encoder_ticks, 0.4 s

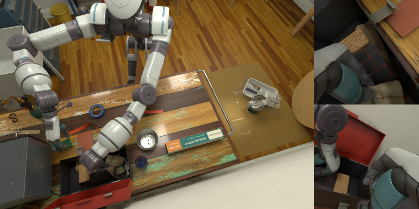R joints 124 60 -90 105 60 -57 51, 833 -281 264, 16 6 -99, 98 8 16, 40, tips 21 28 153, 30 88 155, 6 88 155. L joints 104 -7 -54 33 51 -84 -38, 932 -87 82, -7 46 -89, -34 82 45, 0, tips 22 -45 154, 31 -63 155, 6 -60 153. Torso joints 389. Base. Camera 1024 243 1192, -44 -4 -90, -9 100 0
3459,2735,1020,3246,2732,1403,2623,40,21,28,153,30,88,155,6,88,155,3235,1972,1437,2421,2628,1098,1611,0,22,-45,154,31,-63,155,6,-60,153,389,0,0,2048

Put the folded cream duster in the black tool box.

3459,2736,1020,3247,2732,1403,2622,40,21,28,153,30,88,155,6,88,155,3240,1964,1437,2408,2627,1101,1608,0,25,-77,141,28,-41,145,7,-54,149,389,0,0,2048
